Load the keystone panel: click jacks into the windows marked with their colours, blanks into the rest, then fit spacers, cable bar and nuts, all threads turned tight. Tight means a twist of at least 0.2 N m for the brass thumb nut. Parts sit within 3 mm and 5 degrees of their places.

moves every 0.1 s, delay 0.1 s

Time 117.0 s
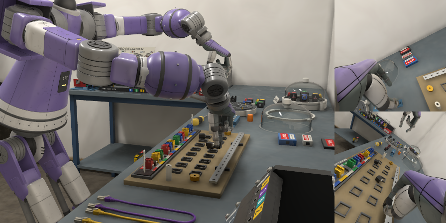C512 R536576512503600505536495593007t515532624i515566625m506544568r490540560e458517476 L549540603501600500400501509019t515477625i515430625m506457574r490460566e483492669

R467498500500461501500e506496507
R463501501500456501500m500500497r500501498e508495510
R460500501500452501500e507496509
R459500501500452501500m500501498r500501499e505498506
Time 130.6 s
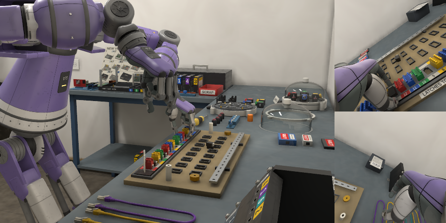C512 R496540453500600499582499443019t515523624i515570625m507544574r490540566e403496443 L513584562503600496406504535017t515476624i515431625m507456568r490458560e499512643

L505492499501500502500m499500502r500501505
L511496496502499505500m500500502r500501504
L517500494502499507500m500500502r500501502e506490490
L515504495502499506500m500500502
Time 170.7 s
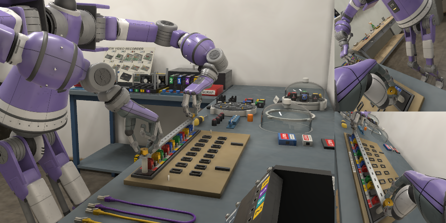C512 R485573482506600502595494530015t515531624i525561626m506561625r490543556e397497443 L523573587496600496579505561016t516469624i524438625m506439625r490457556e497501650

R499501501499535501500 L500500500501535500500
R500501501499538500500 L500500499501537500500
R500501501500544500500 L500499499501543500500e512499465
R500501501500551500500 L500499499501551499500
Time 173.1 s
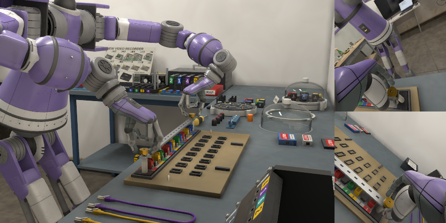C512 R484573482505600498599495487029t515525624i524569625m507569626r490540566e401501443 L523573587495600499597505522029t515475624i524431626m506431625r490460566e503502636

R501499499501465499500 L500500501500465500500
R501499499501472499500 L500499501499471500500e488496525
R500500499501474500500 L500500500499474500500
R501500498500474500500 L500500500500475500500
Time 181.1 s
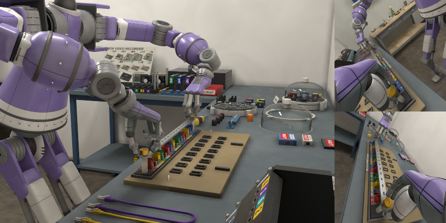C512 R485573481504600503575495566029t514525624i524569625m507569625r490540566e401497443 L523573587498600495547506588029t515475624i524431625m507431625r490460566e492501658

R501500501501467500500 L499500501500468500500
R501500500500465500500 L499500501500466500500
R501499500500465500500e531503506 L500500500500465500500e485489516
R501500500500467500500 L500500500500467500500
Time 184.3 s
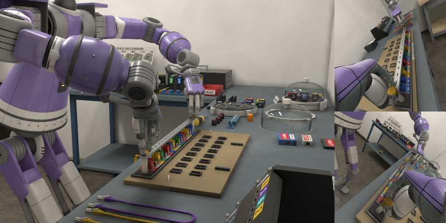C512 R485573481501600505521495598016t515531624i524563625m506562625r490541557e417501445 L523573587501600495486505599015t515470624i525438626m506440625r490459557e481498670

R498501501500534500500 L501500500500535501500
R499500501500533500500i499491497r500501499e475492496 L501500500500533500500e519503479
R498500501500531500500 L501500500500531500500r500498499
R498500501500530499500 L501500500500531500500
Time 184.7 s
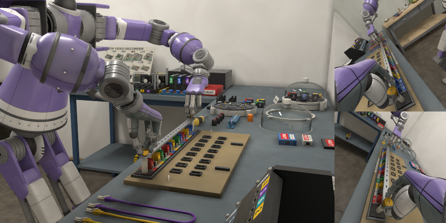C512 R485573481503600504566495575016t515531624i524563625m506562625r490542556e405498443 L523573587498600495535505593015t515470624i525438626m506440625r490458556e489500663

R498501501500528499500 L501500500500529500500t500488497i498508498m500506498
R499500502500528500500 L501500501500528499500
R499500502500527500500 L501500501500526499500e514499477
R499500502500526500500 L501500500501526500500i498510497m499507497
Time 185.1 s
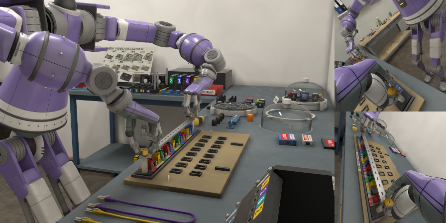C512 R485573481504600502591495541016t515531624i524563625m506562625r490543556e398496443 L523573587496600495571506570016t515470624i525438626m507439626r490456555e496502653

R499501502500529500500 L501500500501529500500t501485495i497511496m499508496
R500501502499534500500 L501500500500534500500t501483495i497512496m499509496
R500500502499537499500 L501500500500537500500e513499468
R500500502500542499500 L501500499501541499500
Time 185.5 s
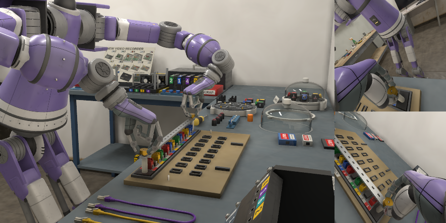C512 R484573481505600500600495495016t515531624i524563625m506562625r490543556e398499443 L523573587494600498595506529016t515469624i524438626m506440626r490456555e501503641

R501500502500549500500 L501500499501549499500
R502500502499554500500e556514511 L501500499500554500500e508495467
R502500501499556500500 L500500499500556500500
R502500501499551500500t502508498i499496499m500496499 L500500499500550499500t500491497i499506498m500504498e504491481
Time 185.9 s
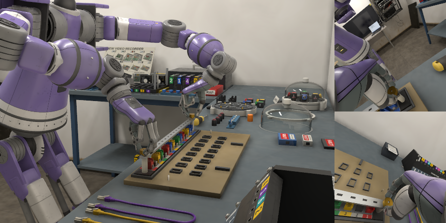C512 R484573481504600497570495428016t515531624i524563625m506562624r490543556e414505445 L523573587495600502590505456016t515470624i524438626m506440626r490456555e506501627

R501500501498541500500t500501500i500501500m500501500 L500500500501541500500t500499500i500499500m500499500
R501500501498528500500t500499500e527508513 L500500499501528500500t500501500
R501500501499513501500t500499500i500502500m500502500 L500500499500512500500t500501500i500498500m500498500
Rt501499500i500502500m500502500 Lt500502500i500498500m500498500
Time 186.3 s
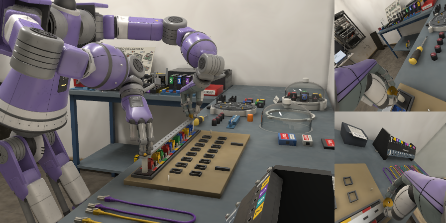C512 R485573482502600495524495403020t514529624i524564625m506563625r490543556e431510452 L523573587497600505555506417019t515471625i524436626m506438626r490456555e507499621

Rt501498500i500503500m500503500 Lt500503500i500498500m500497500
Rt501497500m500503500 Lt500504500i500495500m500493500r500502504
Li500496499m501493499r500503506
Ri500501500m500502500r500499503 Li500498499m501496499r500502507
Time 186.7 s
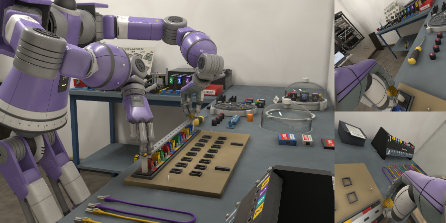C512 R485573482501600495523494403025t515526624i524567625m506567625r490543556e432510453 L523573587497600505555505417027t515474625i524432626m506433626r490458558e507498621

Rr500498506 Lm501500500r500501506
R499500500500492500500i500501500r500497506 L500501501500493500500m500501500
R499500500500479500500r500499506 L500501501500479500500r500500503
R499500499500465500500t500499500m500501500r500500504 L499500501500465500500e499505508
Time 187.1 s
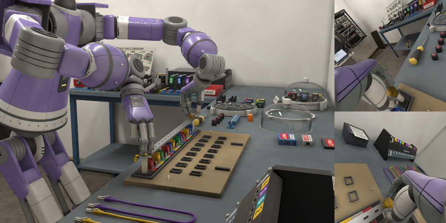C512 R485573482502600495532494405027t515526624i524568625m506568625r490540562e431510452 L523573587497600504562505422029t515475624i524431625m507431625r490460565e507499621

R499500499500453500500 L499500501500453500500r500500501
R499500500500446500500r500500502e444483482 L500499501500446500500e495506523
R499500500501444500500 L501500501500445500500
R499499500501449500500 L501500501500449500500e491502534
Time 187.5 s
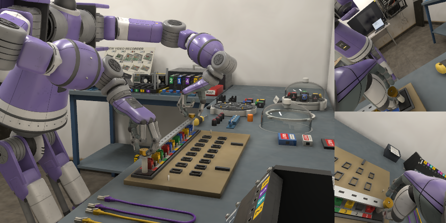C512 R485573482504600497586495449029t515525624i524568625m506569625r490540566e413505445 L523573587495600501598505482029t515475624i524431625m506431625r490459566e506501628

R499500499501454500500e466487496 L500501502499455500500
R499500499501459500500 L500500501499460500500
R501499499501464499500 L500499501499465500500
R501500499501470499500 L499501501500470500500
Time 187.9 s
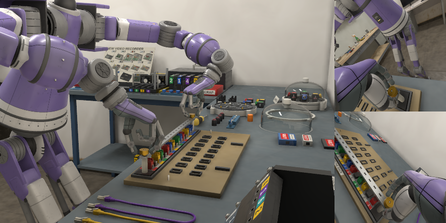C512 R484573482504600500599496514029t515525624i524568625m506569625r490540566e398499443 L523573587495600498588505547029t515475624i524431625m506431625r490459566e501502642

R501499499501473499500e505490500 L499500500500473500500
R501499499500475500500 L499500500499475500500
R501500498499474500500 L500500501499475500500e486495522
R500501499500471500500e508508500 L500500501500472500500
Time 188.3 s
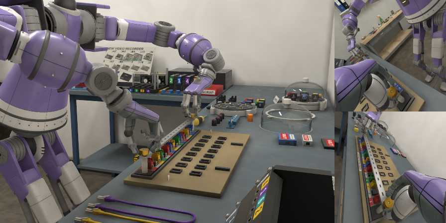C512 R484573481505600502586495552029t515525624i524568625m506569625r490540566e399495443 L523573587497600496562505578029t515475624i524431625m506431625r490459566e495502654

R500500501501470500500 L500500500500470500500
R499500501500469500500 L499501501500470500500
R501498501500467500500 L500499501500468500500
R501500501500465500500 L500500501500466500500e483490518
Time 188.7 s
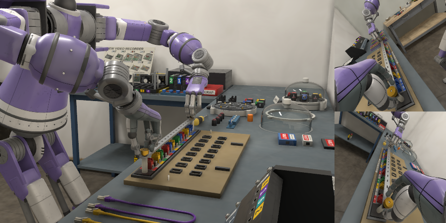C512 R484573481503600504554495584029t515525624i524568625m506569625r490540566e404499443 L523573587499600495521505598029t515475624i524431625m506431625r490459566e488500663

R501500500500464500500 L500501500500465500500
R501500500500467500500 L499500500500467500500
R500501500500470500500 L498500499499470500500
R500500500500472500500 L499499499499472500500e491505507
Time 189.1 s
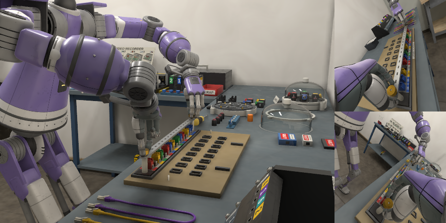C512 R485573482501600506506494600029t515525624i524568625m506569625r490540566e417501446 L522573588501600496472505596029t515475624i524431625m506431625r490459566e482496670

R500500500499473500500 L499500500500473500500
R501500500499470500500 L500501500500470500500e494514504
R501501500499466500500 L501500500500466499500e497518501
R501500500499464501500e532499516 L501500500500463499500e502520496
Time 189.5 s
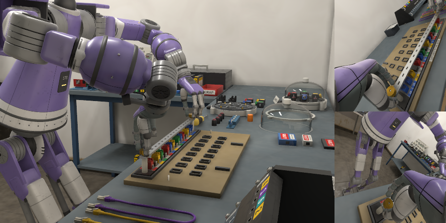C512 R485573481499600506462494592029t515525624i524568625m506569625r490540566e428503450 L522573587503600496434505575029t515475624i524431625m506431625r490459566e478500673

R501500500499459500500 L502499499500458499500
R501500501500452500500e534497522 L501500499500450500500t500499500
R500501501499447501500t500505500i499496500m500496500 L501500498500445500500t500495500i500505500m500505500
R501500501499444500500 L501500499500444499500
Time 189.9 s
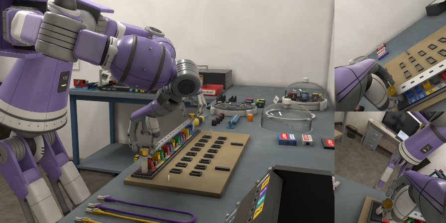C512 R485573482496600503413495549029t515525624i524568625m506569625r490540566e442502457 L522573587505600499402505517029t515475624i524431625m506431625r490459566e483508668

R500501501499450500500i500496500m500496500e517493513 L500500499501450499500t500495500i500505500m500505500
R500500500499461500500t500504500i500496500m500496500 L499500499501460500500t501500500i500505500m500505500
R500500500500483500500t500499500i500496500m500496500 L499500499501483501500i500505500m500505500
R500500500500511500500i500496500m500496500 L500501500501511501500t501498500i500501500m500501500
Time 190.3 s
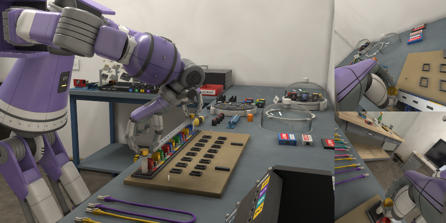C512 R485573481495600499401495485019t515529625i524563625m506564625r490540566e450500463 L522573587506600501412506452020t515472625i524437626m506436626r490459566e494518650

R499500500500535500500t500504499i500499500m500499500e492504494 L500501501501534500500t501491498i499503499m500503498r500500499
R500500500500549500500t501512497i499497499m500496498r500500498 L499501501501549500500t501484496i499505498m500506497r500500497
R500500500500554500500t502518495i499494498m499493497r500500497 L499500501500555500500t500483495i499507498m500508497
R499501500500555500500t502517495i498491497m499492496e471503479 L500500501500556501500t500483494i499508497m499508496r500500497
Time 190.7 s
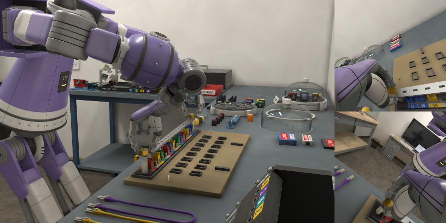C512 R485573481495600502408495539017t515530624i524562625m506563625r490540565e447502461 L522573587505600500400505504017t516469624i524438625m507437625r490459564e488513660

R499500500501550499500t502517495m500492497r500500497 L500500501500551500500r500500497
R499500500501542499500r500500497 L500500501499544500500m499509496e485479517
R499500500501538500500t501514496i499493498m500494498 L500500501499539500500t499485495r500500497e495478507
R500500500500534500500t501512497i499494498m500495498r500500497 L501500501499535500500e501481501
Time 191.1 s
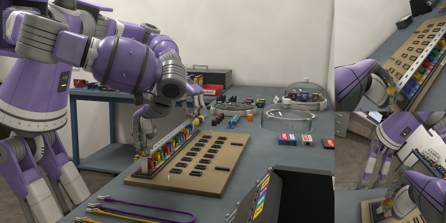C512 R485573481498600505456495590016t515531624i524562625m506562625r490540561e434503452 L522573587504600497428505570016t516468624i524438625m505437625r490459561e478504672

R500500500500531500500 L501499501499531500500r500499497
R499500500501529500500t502512497r500501497 L501499501500528500500
R499500500501527500500 L501499501500527500500
R499500500500529500500r500501498e471495491 L501500501500530500500r500499498
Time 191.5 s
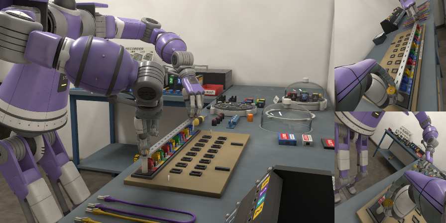C512 R485573481500600506501494600016t514531624i524562625m506563625r490541558e421502447 L522573587502600495466505594016t516468624i524438625m505437625r490458557e479498672

R500500500500533500500 L501500500500534500500e514504487
R500500500500535499500 L501499500500536500500
R499501500500534499500t503515496i498493498m499493498r500501499 L501499500500535500500
R499501500500532500500t502513497m499494498e478493497 L500499500500533500500t498485496r500499500
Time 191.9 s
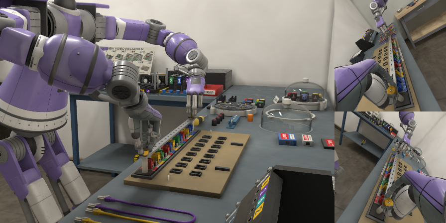C512 R485573481503600504549495587016t514531624i524562625m506563625r490541557e409500444 L523573587500600495515505599016t516468624i524438625m505437625r490458556e485500667

R500500500500531500500t503514496m500493498r500502499 L500499499500532500500e520502477
R500500500500531500500t503516495i499490497m500492497 L500499499500531501500
R499501500501529500500 L501499499500529500500
R499501500501528500500t502516495 L501499499500529500500
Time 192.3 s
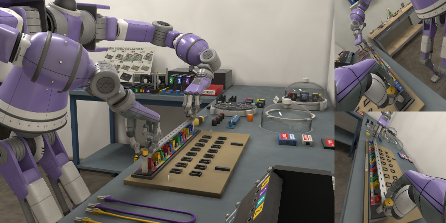C512 R484573481505600502583495556016t515531624i524562625m506563625r490543555e400497443 L523573587497600495558506581016t515469624i524439625m505437625r490457556e493502657

R499501500500528500500i498491497 L500499499501529500500
R500501500500528500500 L500499499501528500500e514499474
R500501500500533500500 L500499499501532500500
R500501500500536500500 L500499499500535500500
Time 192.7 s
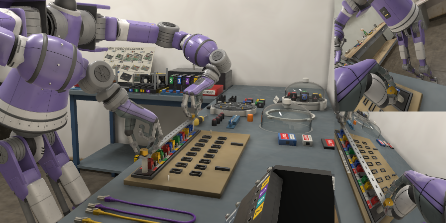C512 R484573482505600501598495517015t514532624i524562625m506563625r490544555e397498443 L523573587495600497587506548016t515469624i524439625m505437625r490457556e499503647

R500501500500540500500 L499500499500539500500e512499468
R500500500500546500500 L499500499501545499500
R501500500500552500500 L499499498501552499500
R501501500500556500500e558516514 L499499498501555500500e508494469
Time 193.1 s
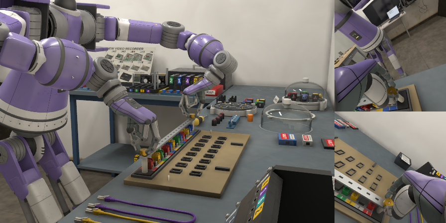C512 R484573482505600498588495454015t514532624i524562625m506563625r490544555e405503443 L523573587495600500599505486016t515469625i524439625m505437625r490457556e504503633

R500500500499554501500t503512496i498493497m500494497 L499499499501554500500t499488496i499505499m500506498
R500500500499547501500t501504499i499498499m500498499 L499499499501547499500t499496499i500502500m500502500
R500500500499537501500t500499500i500501500m500501500 L499499499501536499500t500501500i500499500m500499500e502492491
R499500500499520501500t500499500i500501500m500502500 L499499499500520500500t500502500
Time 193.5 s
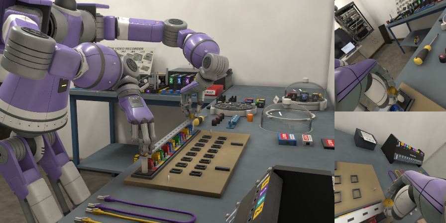C512 R485573482503600496534495406017t514530624i524562625m506563625r490544555e426510450 L523573587497600504564505424017t515470625i524438625m505437626r490457556e507500623

R499500500499507501500t500499500i500502500m500502500 L500500499500507500500t500502500i500498499m500498499
Rt500498500i500502500m500502500 L500500500t499502500i500498500m500498500
Rt500496500i500505500m500504500r500499502 Lt500504500i500495500m500495500r500501502
Rt501496500m500504500r500499505 Lm500497500r500501505
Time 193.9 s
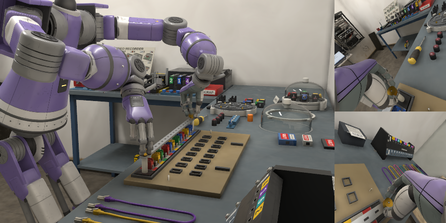C512 R485573482502600494523494403022t514528624i524565625m506566625r490544555e431512452 L523573587497600504555505417022t515472625i524436625m505434625r490457556e507499622

Rr500499505 Li499497500m501498500r500503506
R500500500500498500500r500499505 L500500500500498500500t500501500r500502507
R500500500500486500500i499500500r500499505 L500500500500486500500
R500500500500472500500r500499504e478487488 L500501501500472500500r500500503
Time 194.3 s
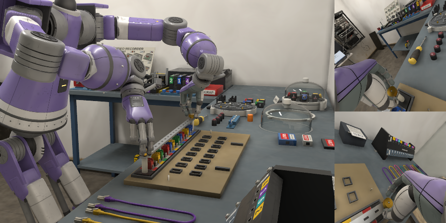C512 R485573482502600494527494404029t515525624i524569625m506569625r490542562e431512452 L523573587497600504558505419029t515475625i524432625m506432625r490460563e507499622

R500500499500458500500r500499503 L500501501500459500500r500500502
R500500499500449500500r500499502 L500500500500449500500e496506518
R498500500500445500500 L500500501500445500500
R499499500501445500500 L501499501499446500500
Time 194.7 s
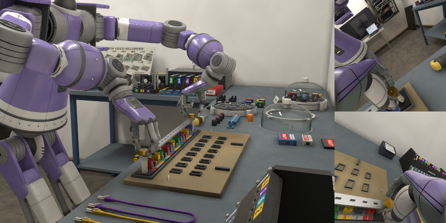C512 R485573482504600496580494440029t515525624i523569625m506569625r490540566e416506446 L523573587495600502596505472029t515476625i523432625m506432625r490460566e506502626

R499500499501451500500 L500500501499451500500e489501536
R500500499501457500500e476486498 L500500501500458500500
R500500499501461500500 L500500501500462500500
R501499498501467499500 L500500501499468500500
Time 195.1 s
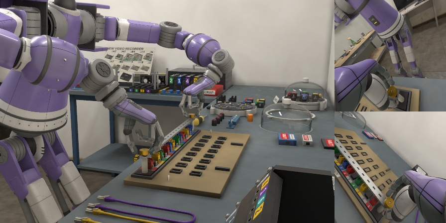C512 R484573482504600500600496507029t515525624i523569625m506569625r490540566e398500443 L523573587495600498591505541029t515476625i523432625m506432625r490460566e502503641

R501499498501472499500 L500500501499472500500
R501499499500474499500 L499500500499474500500
R501500499500473500500 L499500500500473500500e486495523
R500500499500472500500 L500500501500472500500
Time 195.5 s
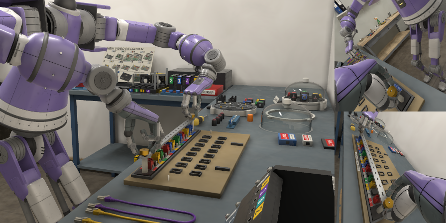C512 R484573481505600502587495548029t515525624i523569625m506569625r490540566e398497443 L522573587497600496565505576029t515476625i523432625m506432625r490460566e496503653

R500500500500470500500 L500500501499471500500
R500500501500469500500 L499501501499470500500
R501499501500467500500 L499500500500468500500
R501499501500466500500 L500500500500467500500e483491519
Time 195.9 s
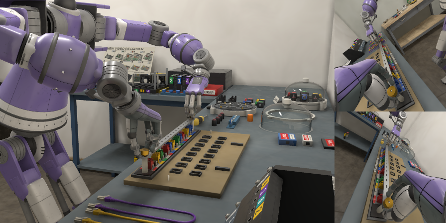C512 R485573481503600504558495581029t515525624i523569625m506569625r490540566e404498443 L523573587499600495525505597029t515476625i523432625m506432625r490460566e488501663

R501500500500465500500 L500500501500466500500
R500500500500465500500 L500500501500466500500
R500500500500469500500 L499500500500469500500
R501500500500472500500e527500508 L499499499500472500500
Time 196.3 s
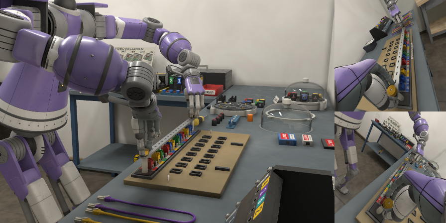C512 R485573481501600506510494599029t515525624i523569625m506569625r490540566e416501445 L523573588501600495476505597029t515476625i523432625m506432625r490460566e482498670

R501500500500473500500 L499500499500473500500
R501500500499472500500 L499500499500471500500e493512505
R500500500499468500500 L500500500500468500500
R500501500499465500500 L501501501500464499500e500517498
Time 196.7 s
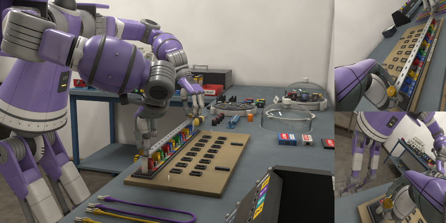C512 R485573481499600505468495594029t515525624i523569625m506569625r490540566e428502449 L522573587503600496438504578029t515476625i523432625m506432625r490460566e478499673

R501501501499461501500 L502500499500460499500
R501500501499454501500e534497521 L501499499500453499500
R501500501500449500500t500504500i500497500m501496500 L501499499500447499500t500495500i500503500m500504500
R501500500500445500500t500505500i500496500m501495500e526494520 L501500499500444499500t500494500i500504500m500505500
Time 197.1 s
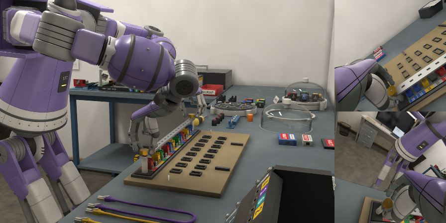C512 R485573482496600503417495556029t515525624i523569625m506569625r490540566e441502457 L522573587505600499403505525029t515475625i523432625m506432625r490460566e482507669

R500500500499447500500t500505500i500496500m500495500 L500500498500447500500t500494500m500505500
R500500501499456500500t500504500i500496500m500495500 L500500499501456500500t500497500i500504500m500505500
R500500501499471500500t500499500i500496500m500495500 L500500499501471500500t500500499i500504500m500505500
R500500500500500500500i500495500m500497500e501497501 L500500500501499500500i500504500m500500499
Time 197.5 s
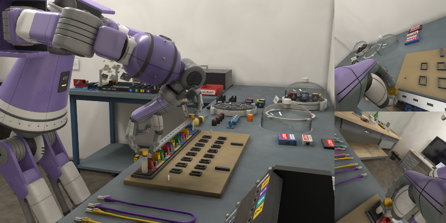C512 R485573482495600500401495488020t515529625i523564625m506563626r490540566e450500463 L522573587506600501411506456020t514472625i524437625m507437626r490460566e494516651

R500500500500526500500t500506498i500498499m500498499e495501496 L500501500501525501500t501497499i501500500m500502499
R500500499500544499500t501514496i499496498m499495497r500500497 L500501500501543501500t501489498i500502499m500504498r500500499
R500501499500553500500t502519494i499493497m499492496e481507485 L499500501500552500500t501483496i499506498m499508498r500500497
R500500499500555500500r500500497 L499500501500555500500t501480494i498509497m499509497
